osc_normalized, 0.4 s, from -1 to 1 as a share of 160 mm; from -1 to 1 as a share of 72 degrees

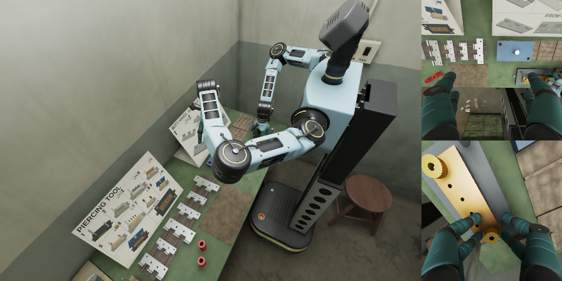R 296 -91 70, 0 0 -100, 89 -46 0, 32, tips 19 -24 131, 19 24 131, -19 24 131, -19 -23 131. L 424 236 362, 0 0 -100, 0 -100 0, 112, tips 19 66 131, 19 -66 131, -19 -66 131, -19 66 131. Base. Camera 84 742 1002, 37 -54 -75, -87 -49 -8

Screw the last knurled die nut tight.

[-0.003, 0.005, -0.001, 0.001, 0.003, 0.020, 0.87, 0.000, 0.064, -0.002, 0.000, -0.077, 0.000, 0.000, -0.074, -0.001, 0.000, 0.075, 0.001, 0.000, 0.000, 0.000, 0.000, 0.000, 0.000, -1.00, 0.000, 0.000, 0.000, 0.000, 0.000, 0.000, 0.000, 0.000, 0.000, 0.000, 0.000, 0.000, 0.000, 0.000, 0.000]
